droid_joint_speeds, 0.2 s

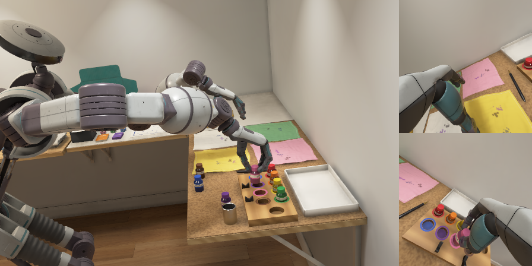R joints -35 126 51 100 64 -51 71, 829 -346 129, 0 1 -100, 98 -21 -1, 18, tips 21 38 153, 30 77 154, 5 75 154. L joints 90 20 -43 96 29 -98 42, 854 47 188, 0 0 -100, -100 0 0, 119, tips 22 14 152, 30 -130 154, 6 -130 154. Torso joints 375. Base. Camera 414 -1594 759, 17 92 -34, 97 -23 -13

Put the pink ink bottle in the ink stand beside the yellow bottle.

[-0.11, 0.03, -0.04, -0.11, -0.06, 0.13, 0.01, 0.97, 0.000, 0.000, 0.000, 0.000, 0.000, 0.000, 0.000, 0.000, 0.000, 0.00, 0.00, 0.00, 0.01, 0.00, 0.00, 0.00, 0.00, 0.000, 0.000, 0.000, 0.000, 0.000, 0.000, 0.000, 0.000, 0.000, 0.000, 0.000, 0.000, 0.00]
